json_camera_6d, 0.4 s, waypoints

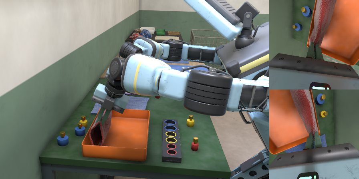R -101 34 1129, -42 87 26, -91 -42 -6, 6. L -117 109 923, -40 82 40, 91 41 7, 4. Base. Camera 530, 2 -94 -33
{"right": {"position": [-0.101, 0.034, 1.129], "rotation": [-0.055, 0.263, -0.963, -0.906, -0.419, -0.062], "gripper": 0.006}, "left": {"position": [-0.117, 0.109, 0.923], "rotation": [0.111, -0.394, 0.912, 0.909, 0.411, 0.066], "gripper": 0.004}, "base": [0.000, 0.000, 0.000]}

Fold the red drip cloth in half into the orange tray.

{"right": {"position": [-0.081, 0.053, 1.135], "rotation": [-0.052, 0.264, -0.963, -0.894, -0.442, -0.073], "gripper": 0.007}, "left": {"position": [-0.097, 0.128, 0.929], "rotation": [0.113, -0.389, 0.914, 0.896, 0.437, 0.075], "gripper": 0.000}, "base": [0.000, 0.000, 0.000]}
